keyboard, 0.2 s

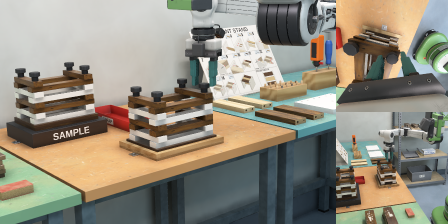R 96 295 1594, 0 100 0, 89 0 -45, 44. Base. Camera 1280, -1 23 97, 100 3 0

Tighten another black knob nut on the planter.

> a4 r17 w5 q12
